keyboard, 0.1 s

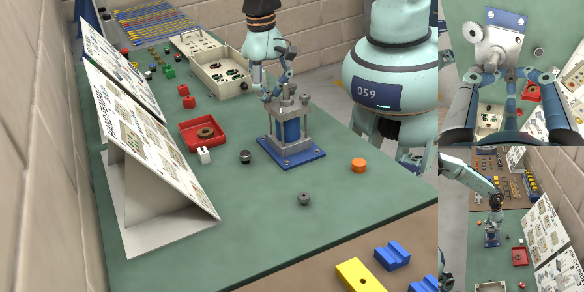R 52 396 798, 0 100 1, -100 0 -3, 19, tips 0 -18 146, 15 8 146, -15 10 146. Base. Camera 546, -8 55 83, 99 15 0

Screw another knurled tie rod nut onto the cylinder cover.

> r1 z2 thumb 0 -3 1 index 4 2 1 middle -4 3 1
